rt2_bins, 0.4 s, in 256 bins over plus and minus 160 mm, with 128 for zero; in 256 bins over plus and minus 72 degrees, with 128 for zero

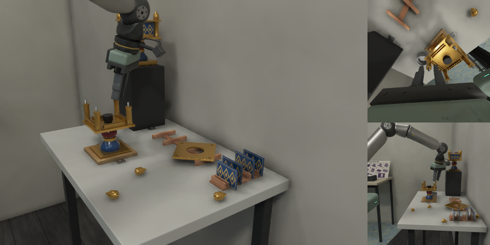R 569 208 151, -17 18 -97, -71 -70 0, 24. Base. Camera 230 -583 357, 55 77 -32, 82 -57 1

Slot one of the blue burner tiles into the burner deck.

0 133 118 133 127 128 124 217 128 128 128
